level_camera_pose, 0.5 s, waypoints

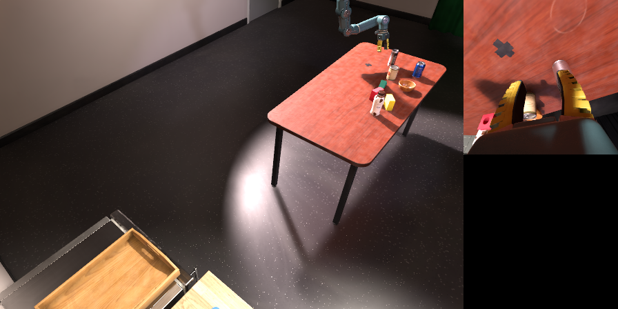R 1212 1315 2583, 16 95 -28, 86 0 51, 60. Base. Camera 1437, -1 69 72, 100 2 0
R803829896516595472586500551060 B500500500

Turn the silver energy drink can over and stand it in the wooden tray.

R819821900528577442590500544092
